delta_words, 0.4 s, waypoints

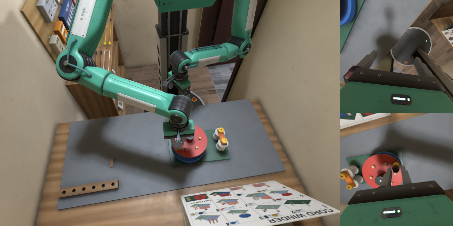R 33 693 319, 0 100 -9, -99 -1 -12, 27. L 44 729 605, 0 100 0, -62 0 79, 110. Base. Camera 851, 0 83 56, 100 0 0

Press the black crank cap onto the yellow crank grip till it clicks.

R left 6 up 22 away 1 tipaway 0 L right 0 B500500500
